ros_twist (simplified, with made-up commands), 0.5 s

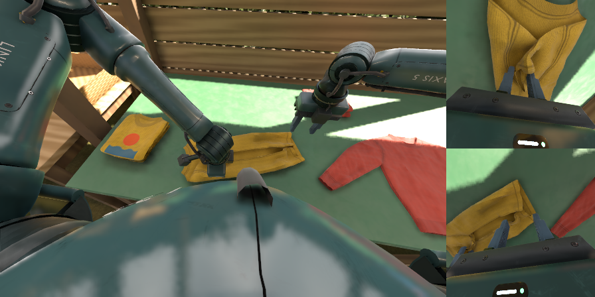R 465 -192 125, 11 0 -99, -1 -100 -1, 50. L 351 66 34, 33 5 -94, 93 13 33, 27. Base. Head 9 54. Camera 101 11 474, 58 9 -81, 15 -99 0

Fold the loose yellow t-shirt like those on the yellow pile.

right_twist: {linear: {x: 0.000, y: 0.000, z: 0.000}, angular: {x: 0.00, y: 0.00, z: 0.00}}
right_gripper: {position: 0.050}
left_twist: {linear: {x: -0.036, y: -0.001, z: 0.007}, angular: {x: -0.02, y: 0.14, z: 0.00}}
left_gripper: {position: 0.033}
cmd_vel: {linear: {x: 0.000, y: 0.000}, angular: {z: 0.000}}
head: {pan: 0.00, tilt: 0.00}
